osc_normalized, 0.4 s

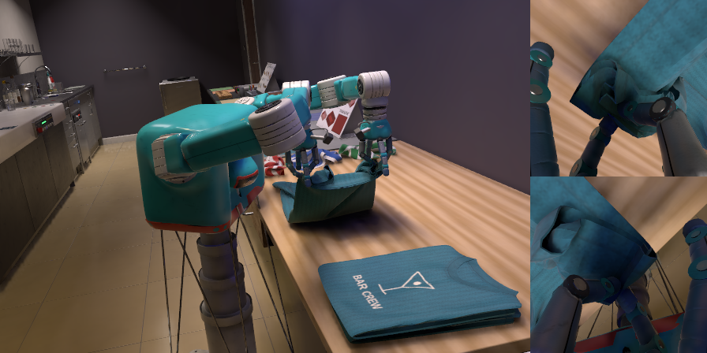R 316 -76 987, -1 1 -100, -93 -37 1, 0, tips 0 -7 121, 75 0 122, 0 6 120, -75 0 122. L 503 1 988, 0 1 -100, -93 -37 0, 1, tips 0 8 120, 76 0 122, 0 -7 120, -76 0 122. Base. Camera 606 -1261 1357, -30 91 -29, 95 29 -11

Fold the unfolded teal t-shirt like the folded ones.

[0.003, 0.005, 0.000, 0.000, 0.000, 0.000, 1.00, 0.000, 0.000, 0.000, 0.000, 0.000, 0.000, 0.000, 0.000, 0.000, 0.000, 0.000, 0.000, -0.001, 0.008, 0.001, 0.000, 0.000, 0.000, 1.00, 0.000, 0.000, 0.000, 0.000, 0.000, 0.000, 0.000, 0.000, 0.000, 0.000, 0.000, 0.000, -0.060, -0.060, 0.281]
